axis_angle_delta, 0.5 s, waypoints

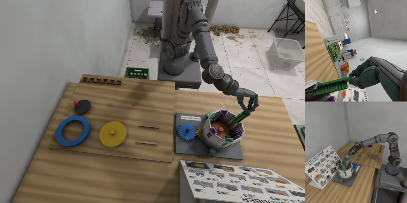R 502 280 1080, 53 38 -76, -1 90 44, 0, tips 12 31 105, 21 41 105, 5 39 104. Base. Camera 830 -87 1621, -53 -4 -85, -8 100 0

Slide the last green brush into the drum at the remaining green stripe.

position: -0.3 -0.2 -3.8; rotation: 0.71 -0.71 0.01 1.3; thumb: 0.5 0.9 -0.3; index: -0.2 -0.6 -0.2; middle: 0.0 -0.1 -0.1
